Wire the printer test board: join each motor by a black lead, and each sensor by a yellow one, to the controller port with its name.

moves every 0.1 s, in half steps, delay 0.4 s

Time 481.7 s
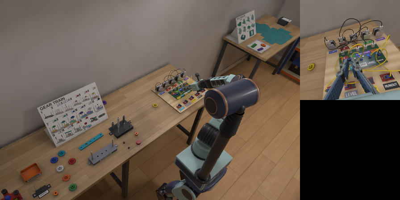C545 R598824608453571552574500567011e647718506

R496516504
R499508501
hold
hold
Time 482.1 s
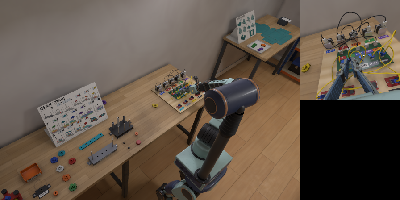C545 R596832610452571552574500567011e649725509

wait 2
R497506497500502497500
R495510494499502496500
R493512493
R495514494
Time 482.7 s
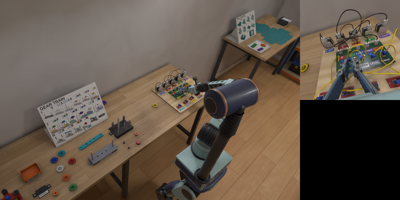C545 R596833610452571552574500567011e649726509

R499512499
R503506503
R507502507
R509500510
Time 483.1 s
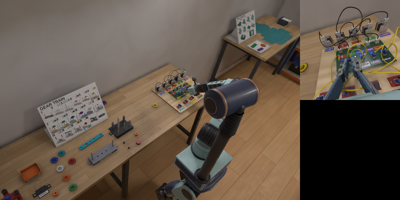C545 R595835608454572552575499566011e648726510

R509500513
R512500513
R512500513
R509500510
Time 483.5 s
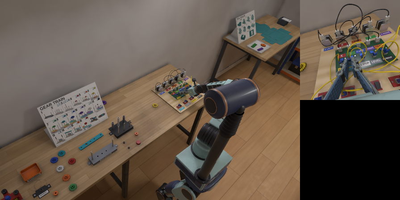C545 R595837609454572552575499566011e648727510

R500500500
R495500494
R492500491
R491500490
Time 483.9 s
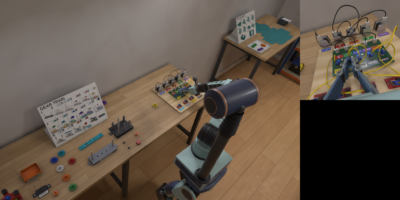C545 R598837612454572552575499566011e647728511

hold
hold
hold
R497500497
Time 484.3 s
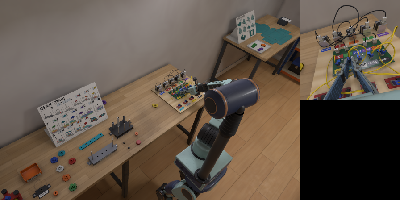C545 R597837611454572552575499566011e648728511

hold
hold
R499500499
R499502499
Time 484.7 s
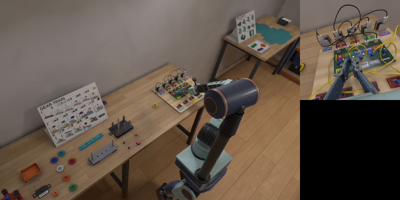C545 R596837610454572552575499566011e648728511

R500504500
R500506500
R500508500
R500512500
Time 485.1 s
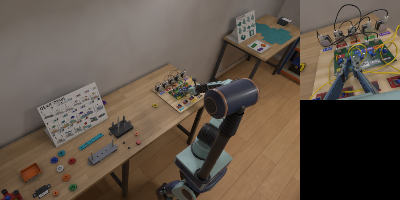C545 R596837610454572552575499566011e648727511

R500516500
hold
hold
R500516500
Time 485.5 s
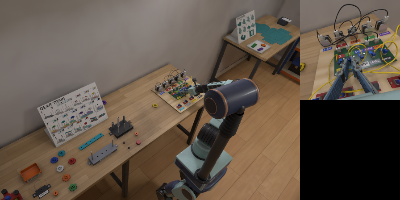C545 R596837610454571553575499566011e649729511

R500510500
R499500501
R499494501
R503494503499500499500
hold
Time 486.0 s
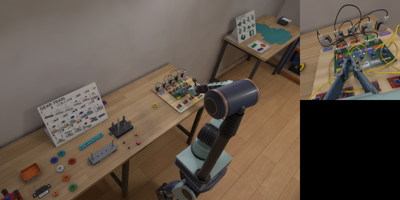C545 R596837610453571553575499566011e649729511

hold
R501504501
R500506500
R500508500
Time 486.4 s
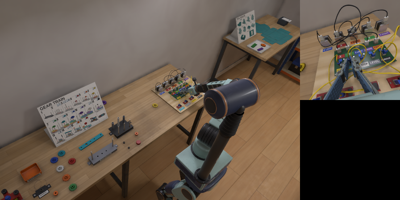C545 R596836610454572552575500566011e647727511

R500510500
R500512500
R500514500
R500514500
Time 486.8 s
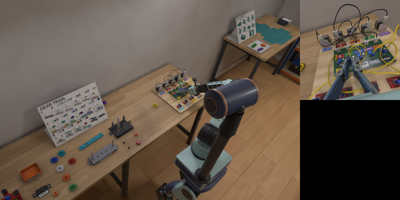C545 R596837610454572552575500566011e648728511

hold
hold
R500520500
R500524500
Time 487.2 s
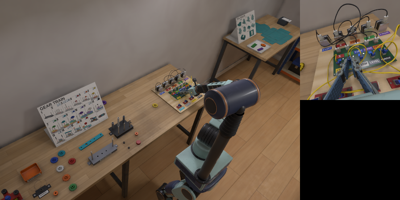C545 R596838610454571553575499566011e649729511

R500526500
R500526500
hold
R500524500
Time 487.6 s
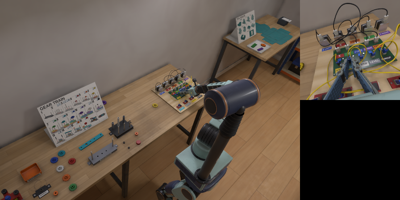C545 R596839610454571553575499566011e649730511

R500516500
R500506500
R499500501
R499496501
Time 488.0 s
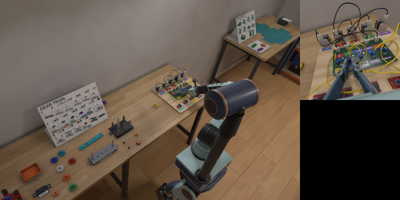C545 R596839610453570553575499566011e650732511

hold
hold
R500498500500500500510
R500500500
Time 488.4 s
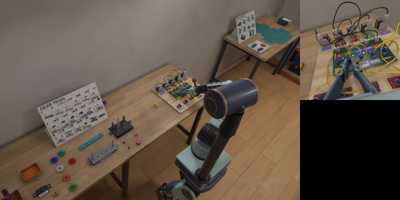C545 R596839610454572552575499566011e649730511

hold
hold
R506498495
R511492488
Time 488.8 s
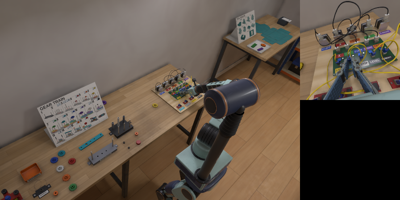C545 R596839611455572552575499566014e647729512

R520484477
R526476469500500500511
R526456466497500497500
R522436462493500493500
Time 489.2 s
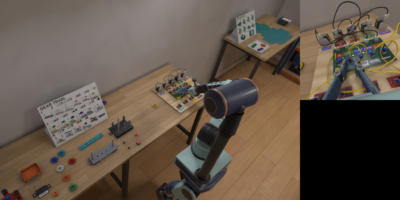C545 R597838610455572552575499566021e648729511

R517418458489500491500
R515406457488498489500
R517402458487498488500e422392460
R517402458487500488500e418400456
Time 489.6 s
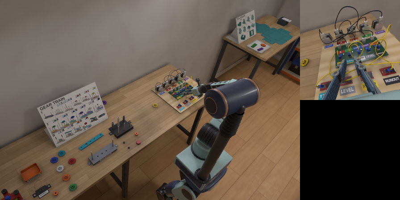C545 R602831603456574551575499566032e651722506

R514404461487500488500
R515408463486500491500
R512428471489500491500
R507452481492498494500
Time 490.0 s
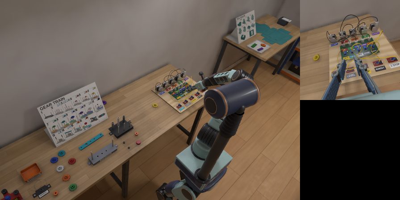C545 R606810594462581545575498566032e639699497

R503476492
hold
hold
hold
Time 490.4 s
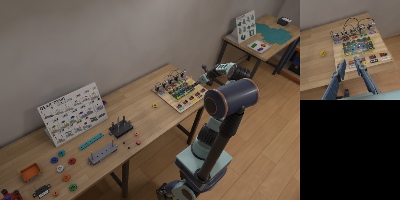C545 R609792587468587538575499566032e624683486

hold
hold
hold
hold
